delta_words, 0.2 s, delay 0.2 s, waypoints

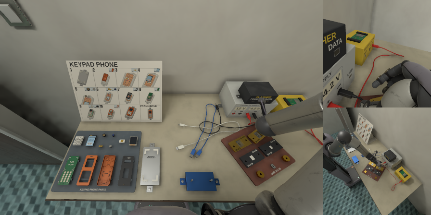R 457 497 312, 9 78 61, 99 0 -15, 16, tips 13 20 105, 13 59 105, 5 37 62, -8 34 55. Base. Camera 587, 0 79 61, 100 0 0

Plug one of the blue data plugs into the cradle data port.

R left 30 up 2 near 10 cw 21t500500500i500500500m500500500r500500500
